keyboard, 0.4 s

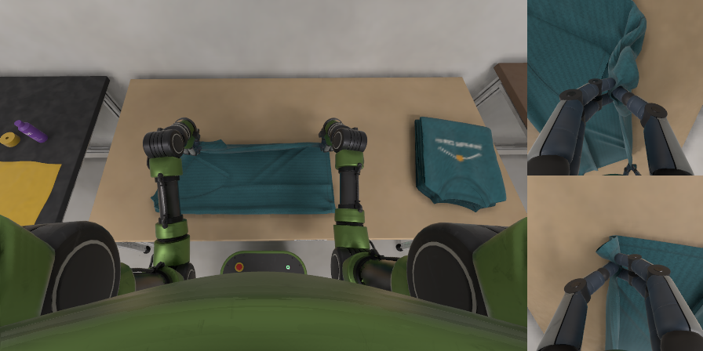R 234 777 483, 0 97 24, 17 24 -96, 0, tips 0 -3 146, 12 8 146, -12 8 147. L -236 707 430, 0 97 24, 18 -24 95, 0, tips 0 5 146, 12 -8 146, -12 -7 146. Base. Head 0 66. Camera 840, 0 91 40, 100 0 0

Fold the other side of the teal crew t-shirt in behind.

R> a1 f7 s13 i5 L> f34 s42 i5
